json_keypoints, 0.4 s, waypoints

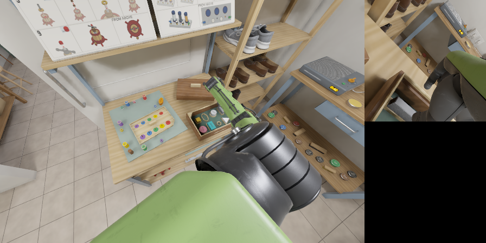R 383 -592 954, -24 -2 -97, -15 -99 5, 29, tips 14 17 124, 15 77 125, 6 43 75, -10 40 66. Base. Camera 106 -41 1599, 43 -31 -85, -59 -81 0
{"arm": {"points": [411.5, -589.5, 1070.1, 386.7, -567.5, 952.3, 379.6, -615.7, 954.9], "thumb": [14.4, 16.5, 124.2], "index": [14.8, 77.4, 125.2], "middle": [6.4, 43.4, 74.5], "ring": [-9.9, 40.4, 65.7]}, "base": [0.0, 0.0, 0.000]}

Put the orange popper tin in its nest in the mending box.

{"arm": {"points": [443.4, -594.3, 1070.5, 399.7, -583.0, 956.1, 414.3, -634.4, 957.9], "thumb": [15.3, 13.2, 124.1], "index": [14.8, 80.2, 124.8], "middle": [6.4, 43.3, 74.6], "ring": [-9.9, 40.4, 65.8]}}
